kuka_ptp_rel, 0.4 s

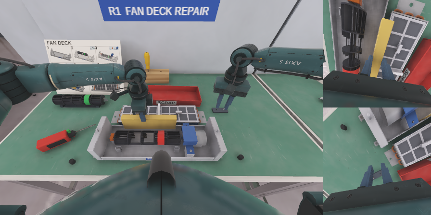R joints 105 49 -113 97 -79 81 63, 467 -261 121, -8 -1 -100, 31 95 -4, 23. L joints 89 29 -97 101 -92 82 -17, 436 76 90, 0 -2 -100, 100 0 0, 25. Torso joints 368. Base. Head 0 47. Camera 108 0 495, 68 0 -73, 0 -100 0

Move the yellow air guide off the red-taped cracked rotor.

R: PTP_REL {A1 3.36, A2 -1.01, A3 0.97, A4 16.59, A5 0.67, A6 -0.83, A7 17.09}
L: GRIP(0.2)
